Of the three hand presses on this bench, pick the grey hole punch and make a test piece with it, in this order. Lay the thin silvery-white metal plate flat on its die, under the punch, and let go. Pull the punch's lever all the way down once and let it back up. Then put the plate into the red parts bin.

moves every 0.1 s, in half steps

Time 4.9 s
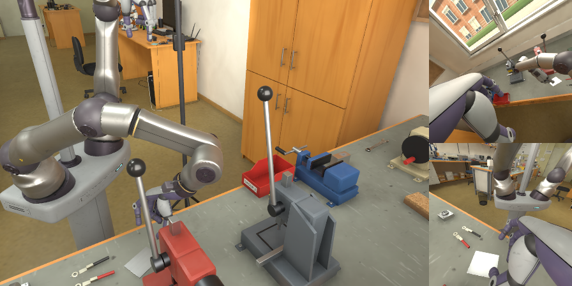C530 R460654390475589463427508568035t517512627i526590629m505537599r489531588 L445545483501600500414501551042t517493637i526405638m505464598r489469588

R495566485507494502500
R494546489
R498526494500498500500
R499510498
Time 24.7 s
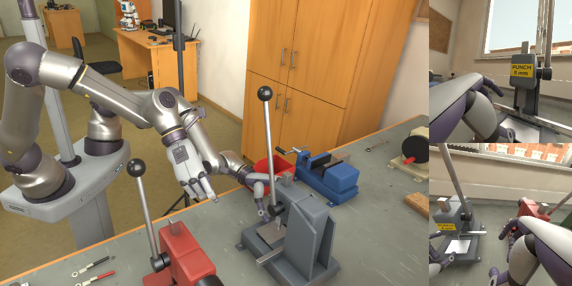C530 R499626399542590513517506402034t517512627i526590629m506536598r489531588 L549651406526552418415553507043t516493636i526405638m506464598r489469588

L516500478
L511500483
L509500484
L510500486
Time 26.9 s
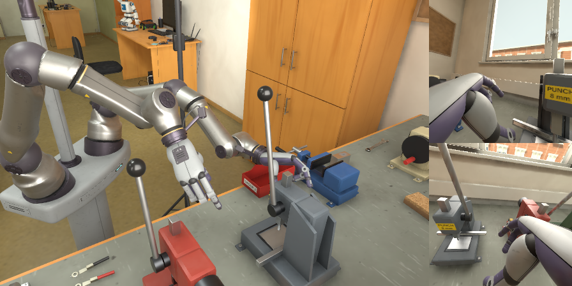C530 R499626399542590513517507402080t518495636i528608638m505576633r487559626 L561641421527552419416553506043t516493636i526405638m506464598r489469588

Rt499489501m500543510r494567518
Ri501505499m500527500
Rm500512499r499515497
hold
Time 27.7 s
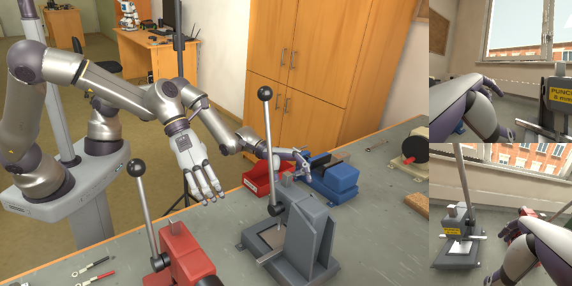C530 R501618401540591505520496402082t517502637i527600638m505601638r483603634 L562640427519552417417553514043t516493636i526405638m506464598r489469588

R526418521468488507500i500496500m500495500r501489500 L514486559497528499500
R529410522466488505500t500506500i500495500m500495500r500495500 L511488557498528501500
R529410522465488503500i500496500m500497500r500496500 L507490546498522501500
R528410520465488503500t500501500i500501500m500499500 L506496536500518500500
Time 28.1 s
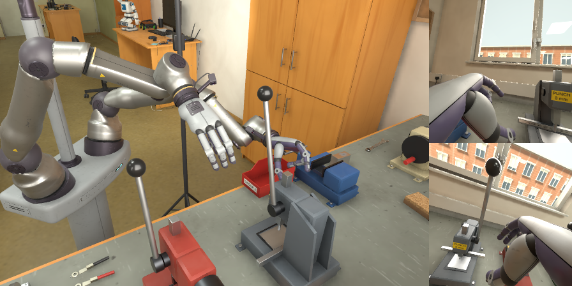C530 R507599404537592485530473408069t517509637i526594638m505595638r484595634 L563637438504552414421554529043t516493636i526405638m505464598r489469588

R528410520464488506500t500506500i500498500m500498500 L504498524500512500500
R529410522464486506500t500501500m500499500
R527410523466486505500t500505500i500497500m500498500
R526408521463486504500t500498500i500499500m500499500
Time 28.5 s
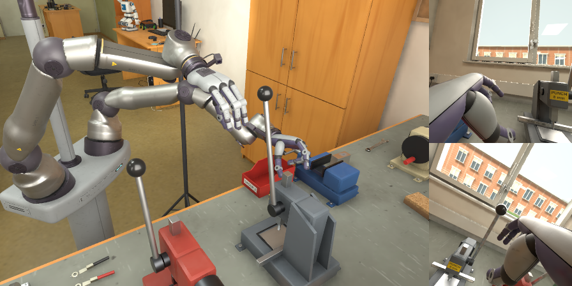C530 R513579408535587465540453422065t517512637i526593638m506593638r484594634 L564637440501552414422553532043t516493636i526405638m505464598r489469588

R528412520463488504500
R528412520465488503500
R529418518465488503500t500499500
R530432509468488505500
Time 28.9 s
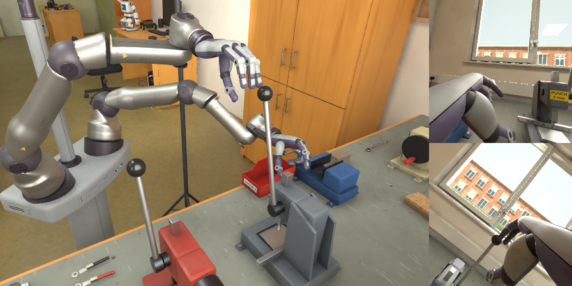C530 R519560411536577447548436440067t517510637i526592638m505593638r484594634 L564637440501552414422554532043t516493636i526405638m506464598r489469588

R535464492473490503500
R537500473481492500500
R537530460490494501500
R532542457
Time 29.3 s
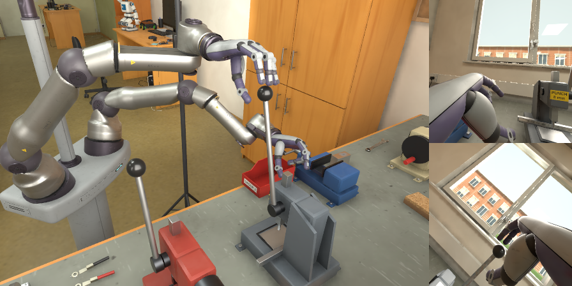C530 R526561405537571440553431450067t517510637i526593638m506593638r484594634 L564637440501552414422554532043t516493636i526405638m506464598r489469588

R524540464499500498500
R518534473
R511522483
hold
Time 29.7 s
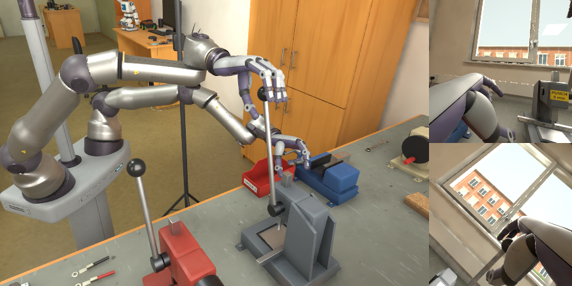C530 R530567400538571440552430450067t517510637i526593638m505593638r484594634 L564637440501552414422554532043t516493636i526405638m506464598r489469588

hold
hold
R489508517497500499500
R477518537497502497500
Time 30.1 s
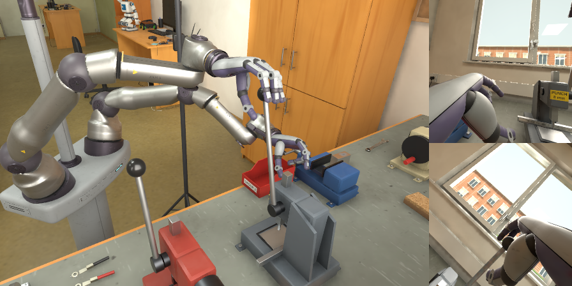C530 R528568402538570439551429451067t517510637i526593638m506593638r484594634 L564637440501552414422554532043t516493636i526405638m506464598r489469588

R465532558496502493500
R457548572496504493500
R454560575496504493500m500499500
R457568572493504492500
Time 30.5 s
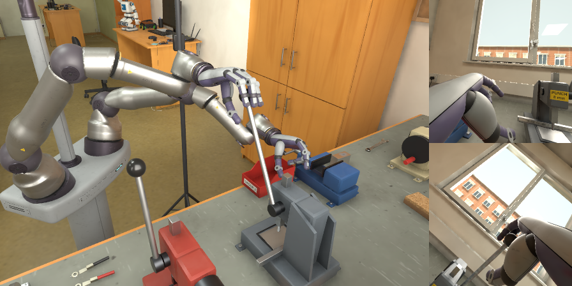C530 R519579417541565436545424453068t517510637i526593638m505595638r484594634 L564637440501552414422554532043t516493636i526405638m506464598r489469588

R459578567493504492500m500498500
R464582561496504493500
R466590556496506493500
R470594548494506494500m500498500
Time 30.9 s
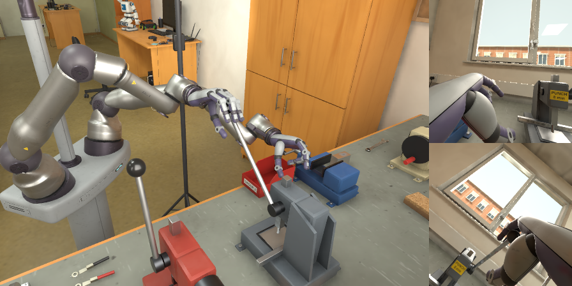C530 R511596430544559432539419455068t517510637i526593638m505595638r484594634 L564637440501552414422554532043t516493636i526405638m505464598r489469588

R476598540494504494500
R480598534496504493500m500496499
R487588525496504495500
R491574518497502497500m500495499
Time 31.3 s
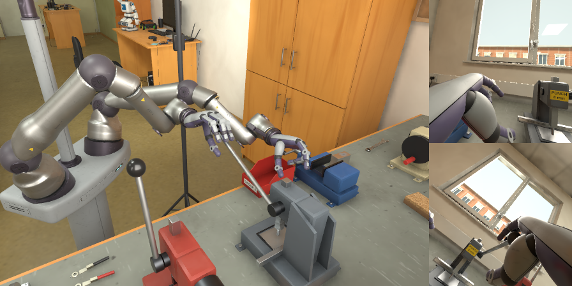C530 R507615436546553429533415458068t517510637i526593638m506595637r484594634 L564637440501552414422554532043t516493636i526405638m505464598r489469588

R493560511
R496550508
R497544505m500495500
R499542503m500490500
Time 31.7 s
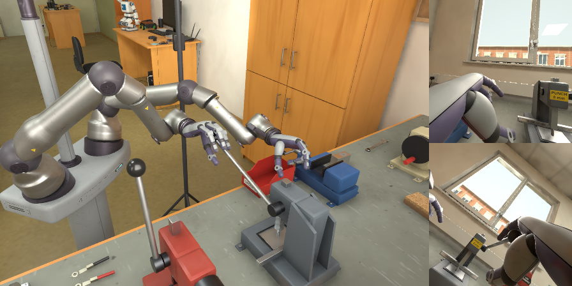C530 R506623438546551428531414459074t517510637i526593638m505606637r484594634 L564637440501552414422554532043t516493636i526405638m505464598r489469588

R501542502m500485500
R503544501m500478500
R502538499m500473500
Ri499494501m500469500
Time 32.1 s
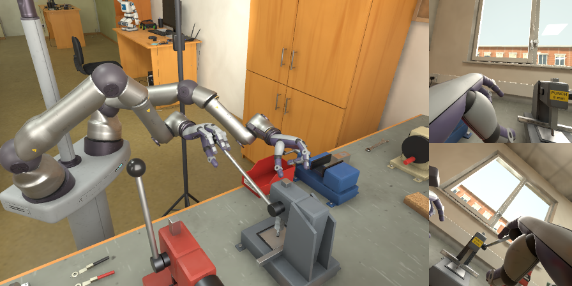C530 R505625439546551427530414459080t516509637i527598637m506612637r484594634 L564637440501552414422554532043t516493636i526405638m506464598r489469588

R503534497i499492501m500466499
Ri499491501m500464499
Ri499490501m500461498
Rm500459496
R503538497i499490500m500457495
R503542497m500455494
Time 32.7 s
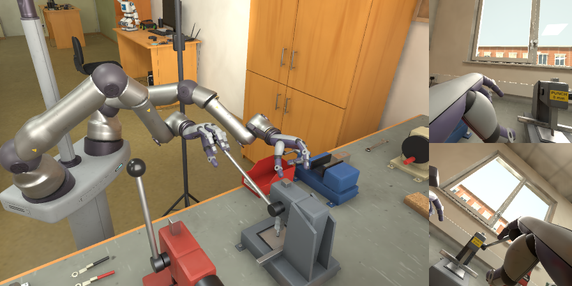C530 R505624439546550427530414459077t516509637i526594638m505611638r484594634 L563637440501552414422554532043t516493636i526405638m506464598r489469588

R503544497i499491500m500453493
R501544497504496507500m500452492
Ri499493501m500451491
hold
hold
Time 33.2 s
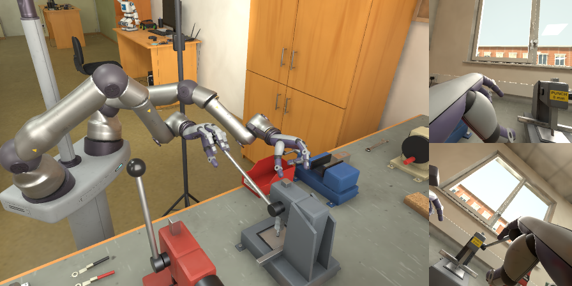C530 R505624439545550426529413460077t516509637i526594638m506610638r484594634 L563637440501552414422554532043t516493636i526405638m505464598r489469588

hold
R504522494t500490500i500502502m500458493r499510500
R507496489t500489500i500505502m500459494r499511500
R511464483506496506500i501507501
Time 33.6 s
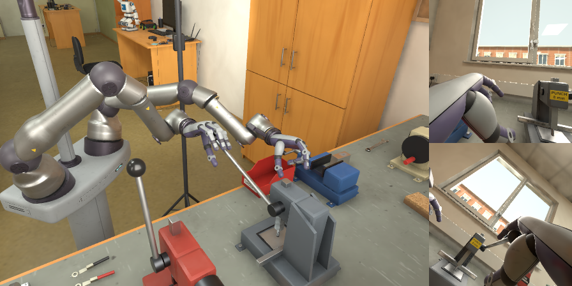C530 R506621437545551427531414459081t516500637i527598640m506598638r484603634 L564637440501552414422554532043t516493636i526405638m506464598r489469588

R516432478506496506500i501507500
R520410472507494508500i500505499m500479494
R524402464507494508500m500490496
R528404457507496508500i500501499m500499499
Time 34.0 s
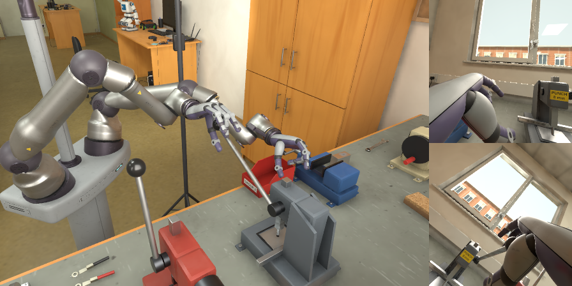C530 R510603431544557430537418456074t516499637i527604639m506573633r483605634 L564637440501552414422554532043t516493636i526405638m505464598r489469588

R532406451507496508500m500504501
R538410443508496510500m500509502
R539418436507496508500m500511503
R544424430507496508500m500511502
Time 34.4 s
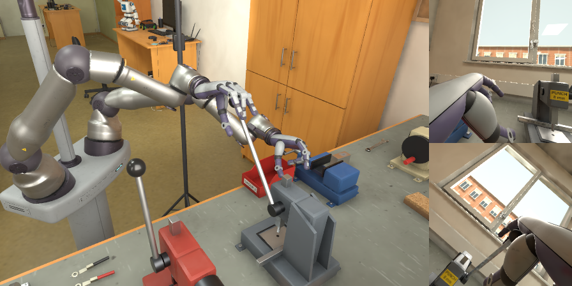C530 R518585418541564435544424453080t516498637i527604638m505586636r483605634 L564637440501552414422554532043t516493636i526405638m505464598r489469588

R547434427505494509500m500513502
R548442423504494507500m500516501
R547450421504496507500m500515501
R541456433504496505500m500511500
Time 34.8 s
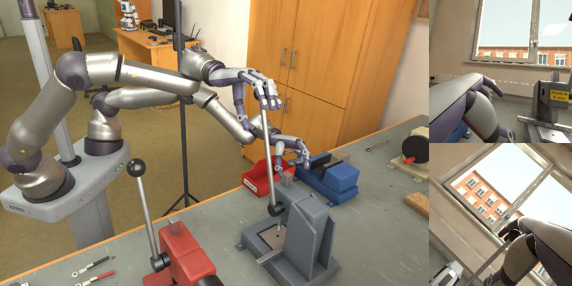C530 R528574403538570439551429451090t516498637i527604638m505606638r483605634 L564637440501552414422554532043t516493636i526405638m506464598r489469588

R529456454503496503500m500506500
R499448498m500501500
R474442541m500497500
R464438556m500496500
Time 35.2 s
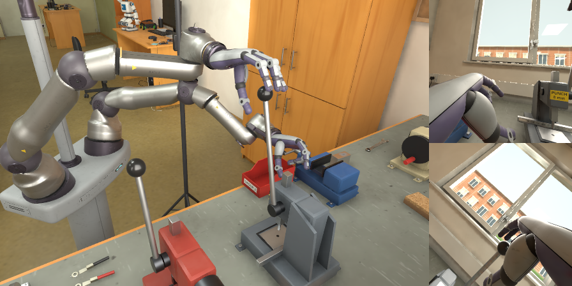C530 R527562405538571440552430451091t516498637i527604638m506607638r483605634 L564637440501552414422554532043t516493636i526405638m506464598r489469588

R469448551500500500500
R475462538
R482472527
R492488513
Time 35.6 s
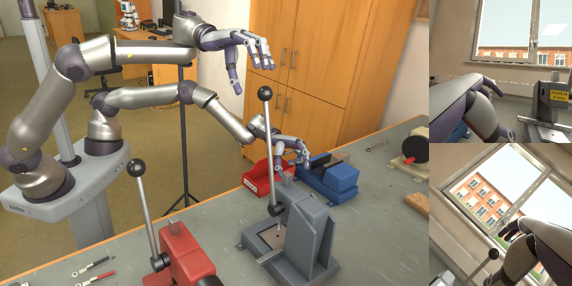C530 R522555412538571440552430451090t516498637i527604638m505605638r483605634 L564637440501552414422554532043t516493636i526405638m505464598r489469588

hold
hold
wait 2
Rt500499500i500502500m500494500r500499500
Rt500496500i500505500m500479497r501484499
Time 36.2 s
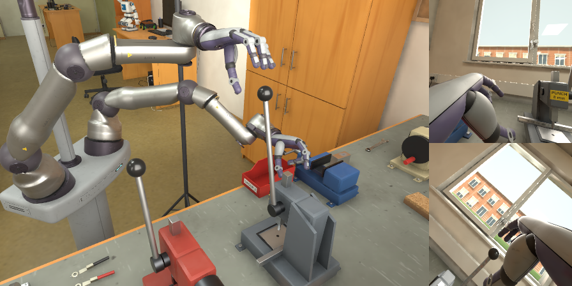C530 R522555412538571440552430451089t516498637i527605638m506601638r483604634 L564637440501552414422554532043t516493636i526405638m505464598r489469588

Rt500492500i501508500m500455486r504452488
Rt500491499i501508499m500447472r505441474
Rm500458468r504449458
hold
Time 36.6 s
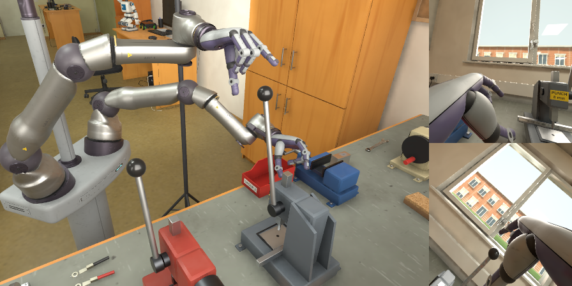C530 R522555412538571440552430451074t516488636i528614637m506542607r489536600 L564637440501552414422554532043t516493636i526405638m506464598r489469588

Rm500492488
Rm500497494r500497494
Rt501502501i500497501r500499497
R494504502506504498500t500508501i499492501
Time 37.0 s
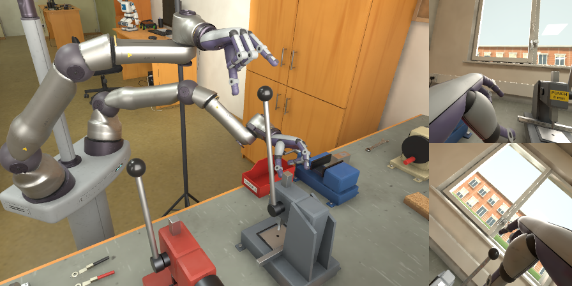C530 R522555412538571440552430450070t517489636i528613638m505537599r489531589 L564637440501552414422554532043t516493636i526405638m506464598r489469588

R489512504514506497500t500512501i499489501
R484520508523510494500t500511501i499489500
R477526508529514492500i499490499
R475528508533514491500i499490496
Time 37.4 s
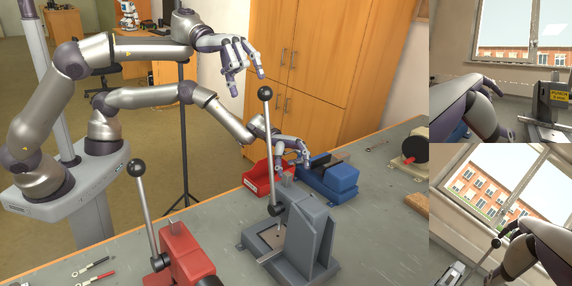C530 R518560414537579451544438434049t517502638i527598638m506537598r489531588 L564637440501552414422554532043t516493636i526405638m505464598r489469588

R473532509535516490500t500503498i500490490
R475538506535516490500t500506498
R478544503533516493500t500509492
R480552496533516493500t501506496i500498498
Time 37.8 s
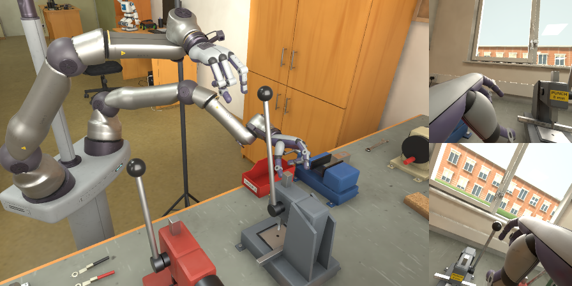C530 R513569416538587468531455416036t517510633i526589629m506537598r489531588 L564637440501552414422554532043t516493636i526405638m506464598r489469588

R482562496533516491500t500505502i500494499m500499498r500499498 L499500498
R484572491533516491500t500498501i500501500m500499500r500499500 L496504482499496498500
R485578488533516493500t499501494i500502500m500500501r500500501 L492512463501492496500
R489588485535514492500t500506496i500498500m500500499r500500499 L486518441503488495500
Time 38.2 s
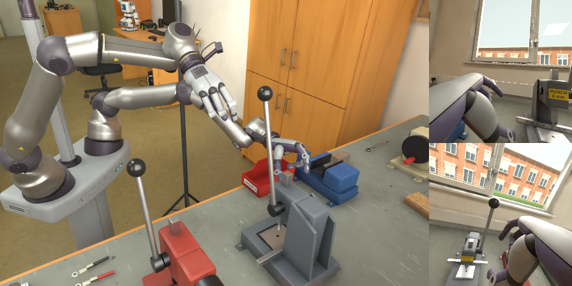C530 R509586415542590485517476404034t517512631i526589628m505536598r489530588 L563639435505552415422555528043t516493636i526405638m505464598r489469588

R490596482535514490500t499500496i500501500m500501500r500501500 L484524429504484494500
R494600477531514492500t500499497i500502500 L482526422504482492500
R498604475529514492500m500500501r500500501 L482526424504482492500
R506606473525512494500 L482526424504482492500
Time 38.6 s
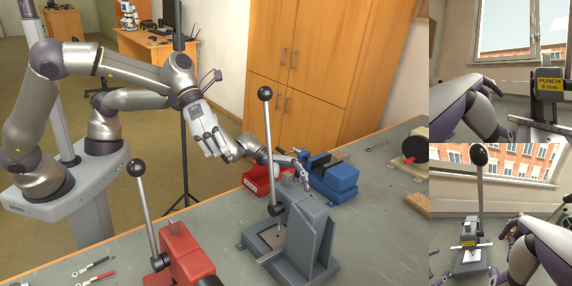C530 R509608411547588501506498400034t517513627i526589628m506537598r489531588 L559644419518553417421558520043t516493636i526405638m505464598r489469588

R513600475520508495500 L484522434502484493500
R518598473514506497500 L486522446503488495500
R522592471508504497500 L492522465
R528586471 L497520480501496497500
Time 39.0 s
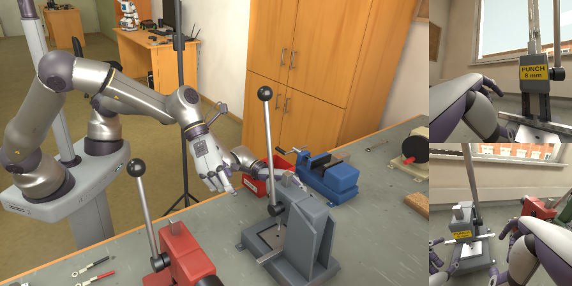C530 R513629405549587507502507400034t517513627i526590628m505536598r489531588 L557649409525553419422561515043t516493636i526405638m505464598r489469588

R530584471 L499518490
R531578473 L501514491
R528570476 L506510492
R521552482 L507506489
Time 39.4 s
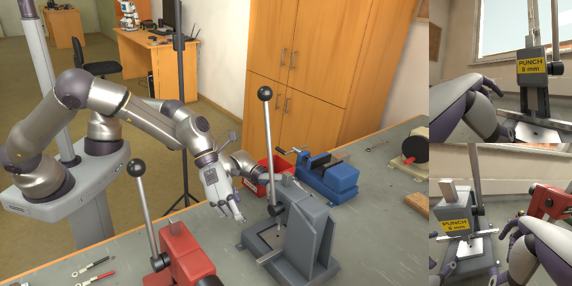C530 R519645399549587507502507400034t517513627i526590628m505536598r489531588 L558651407527553419422561515042t518492636i526405638m506464598r489469588

R513534487 L507502489
R506518494 L505504490
R503506497 Lt498498501
Lt499496501
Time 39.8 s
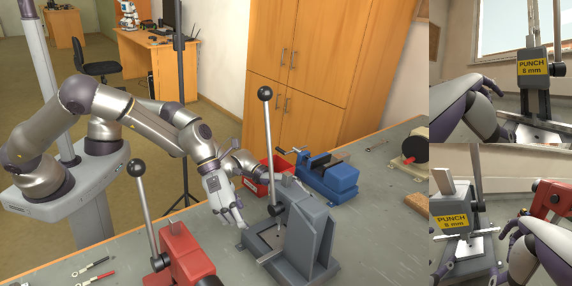C530 R521648398550587507502507400034t517513627i526590628m505536598r489531588 L559650406526554420422561516046t516497637i526405638m505464598r489469588

Lt499495501
hold
R500500500 L500502494t499494501
L502494493t500493501
L502490493t500493500
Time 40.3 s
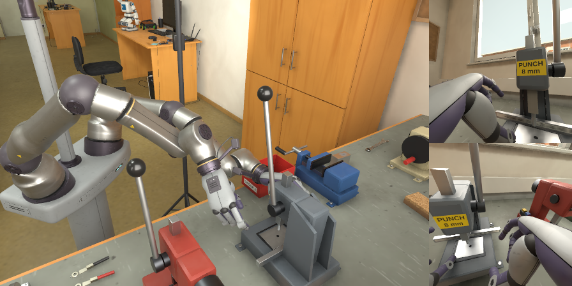C530 R521648398550587507502507400034t517513627i526590628m506536598r489531588 L558650406525554420422560516046t514497637i526405638m506464598r489469588

L503488495t502492500
L503488497
R500500500 L503494501t501501500
L503496503t501503500
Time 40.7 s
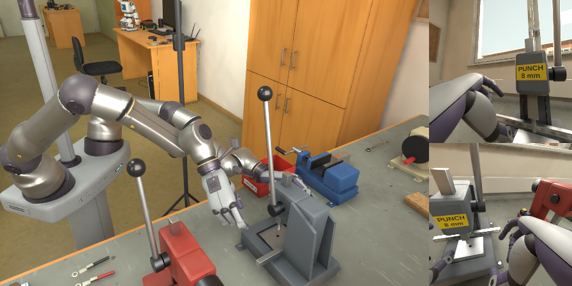C530 R521648398550587507502507400034t517513627i526590628m505536598r489531588 L559648405526553420422561515039t516490637i526405638m506464598r489469588

L506498504
L506500506t500502500
L506504506
L506506506
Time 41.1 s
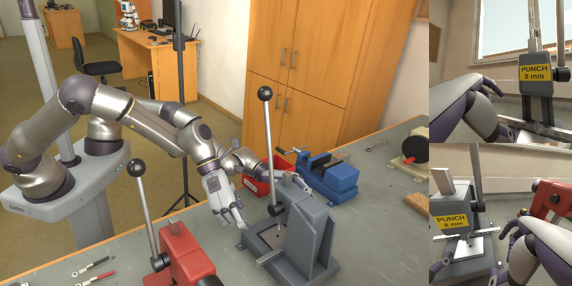C530 R521648398550587507502507400034t517513627i526590628m505536598r489531588 L560648406527553420422561515042t517492637i526405638m506464598r489469588

L508508506
L508504504
L508504504
L510502503
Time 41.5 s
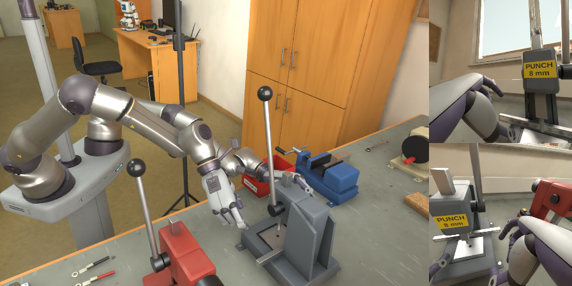C530 R521648398550587507502507400034t517513627i526590628m506536598r489531588 L562649407527553420422561515042t517493637i526405638m505464598r489469588

L509504501
L508502499
L509500501
L506500513
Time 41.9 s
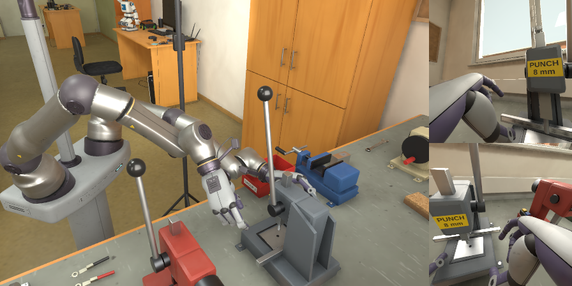C530 R521648398550587507502507400034t517513627i526590628m506536598r489531588 L564649408527553420422561515042t517493637i526405638m506464598r489469588

L504494524
L507476532
L508462531
L509460527
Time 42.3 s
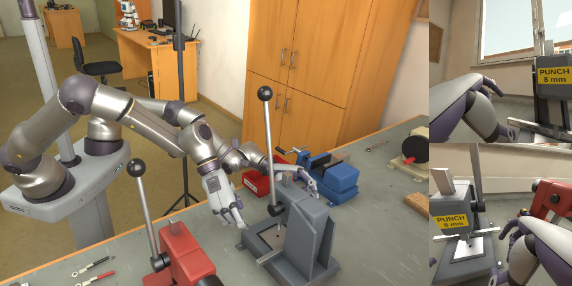C530 R521648398550587507502507400034t517513627i526590628m506536598r489531588 L565645413527553420422561514042t517493637i526405638m506464598r489469588

L506468519
L503484509
L501494504
hold
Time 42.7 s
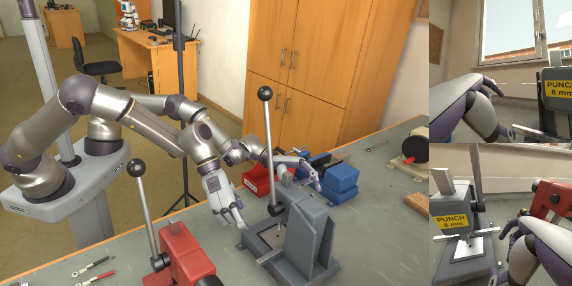C530 R521648398550587507502507400034t517513627i526590628m505536598r489531588 L566641416527553420422561515042t517493637i526405638m506464598r489469588

hold
L490504491500504494500t500503500i500497500
L481506481502510487500t500508500i501492500
L471510472504514480500
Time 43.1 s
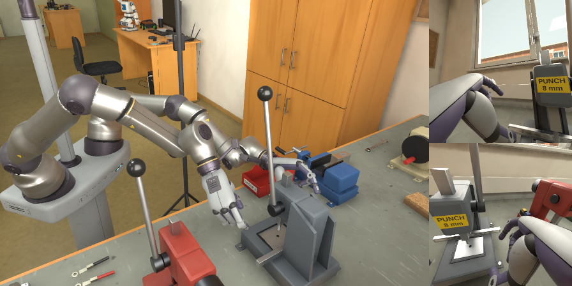C530 R521648398550587507502507400034t517513627i526590628m505536598r489531588 L563641413526552419427566519050t517498637i527399638m506464598r489469588

L468510469503514478500
L468512469503514478500
L474510473502514480500
L482516479502508489500
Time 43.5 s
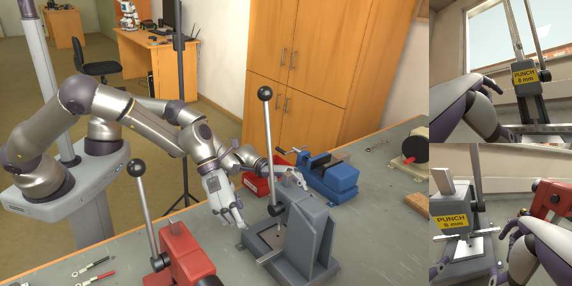C530 R521648398550587507502507400034t517513627i526590628m505536598r489531588 L557644407526550418441576527054t517500637i527397638m506464598r489469588

L490522482501504496500
L496520489499502498500
L499520496
L500508500
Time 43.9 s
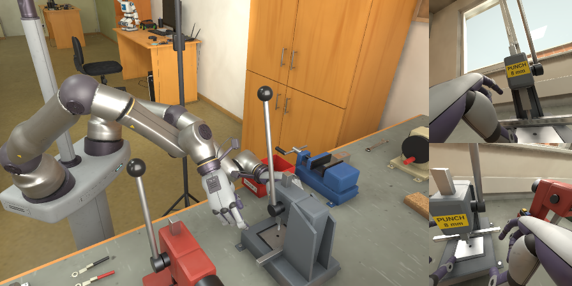C530 R521648398550587507502507400034t517513627i526590628m505536598r489531588 L556648405526550417442577528053t517500637i527397638m505464598r489469588

hold
hold
Lt499502499
L502502499
L503504497t499503499
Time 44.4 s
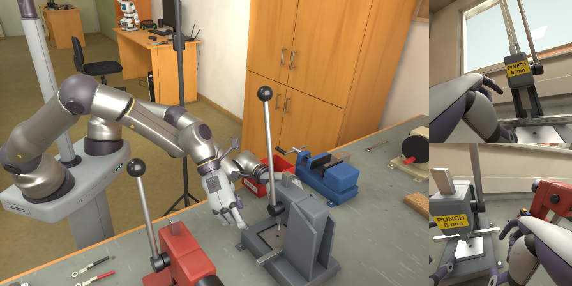C530 R521648398550587507502507400034t517513627i526590628m506536598r489531588 L556648405526550417442576528053t517499637i527397638m506464598r489469588

L506504492
L507502489t499504500
L506504487t498502500
hold
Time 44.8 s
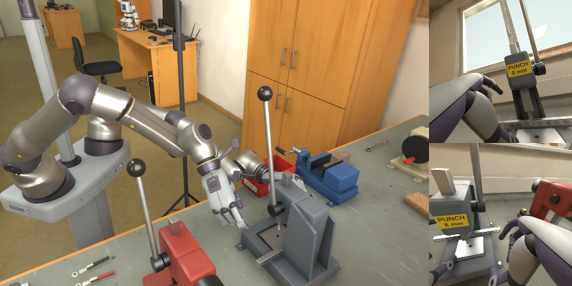C530 R521648398550587507502507400034t517513627i526590628m505536598r489531588 L558647404525551418441576529059t517506636i527397638m505464598r489469588

Lt498497501
Lt498495501
Lt498494501
L500508494t498493501
L500498494
L500488494t497492501
